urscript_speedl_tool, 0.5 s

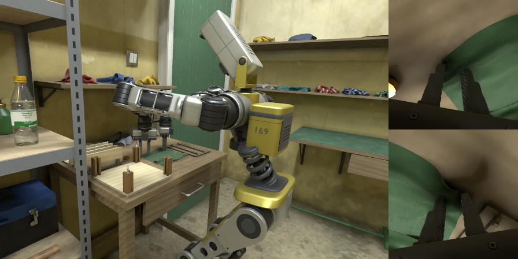R -141 366 1147, 0 100 0, -8 0 100, 23. L -225 365 1034, 0 100 1, 97 0 24, 24. Base. Camera 1182, 1 22 98, 100 -6 0

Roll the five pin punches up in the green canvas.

speedl(in_tool([0.000, 0.000, 0.007, 0.00, 0.00, 0.00]), a=5) # right
rq_move(202) # right
speedl(in_tool([0.000, 0.000, 0.011, 0.00, 0.00, 0.00]), a=5) # left
rq_move(200) # left
set_base([0.000, 0.000, 0.000])
